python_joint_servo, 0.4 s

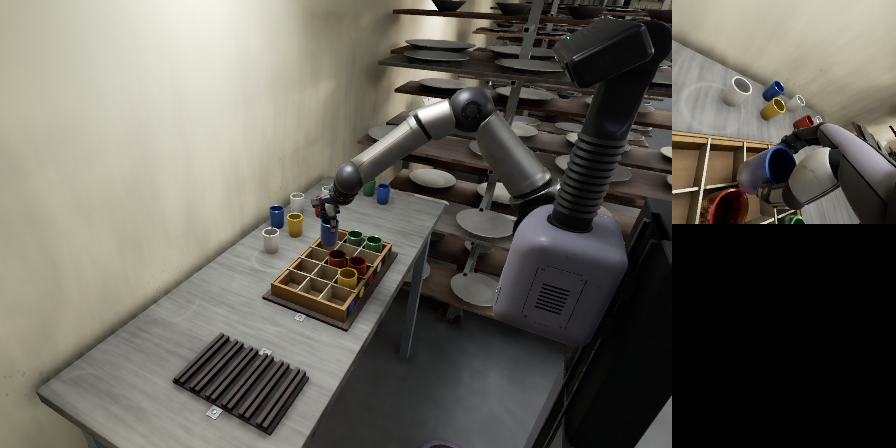R joints 140 0 17 93 -67 -44 102, 575 -124 151, 0 0 -100, 74 -67 1, 42, tips 12 12 104, 21 66 105, 5 66 105, -8 36 47. Torso joints 770. Base. Camera 145 703 696, 38 -77 -50, -89 -46 4
arm.servo_j([2.442, 0.007, 0.298, 1.631, -1.170, -0.776, 1.787])
arm.gripper.move(0.042)
arm.move_thumb(0.012, 0.012, 0.104)
arm.move_index(0.021, 0.066, 0.105)
arm.move_middle(0.005, 0.066, 0.105)
arm.move_ring(-0.008, 0.036, 0.047)
torso.move(0.770)
base.move(0.000, 0.000, 0.000)

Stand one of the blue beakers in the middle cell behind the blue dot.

arm.servo_j([2.432, -0.201, 0.462, 1.556, -1.037, -0.931, 1.914])
arm.gripper.move(0.027)
arm.move_thumb(0.013, 0.023, 0.104)
arm.move_index(0.020, 0.059, 0.105)
arm.move_middle(0.005, 0.061, 0.104)
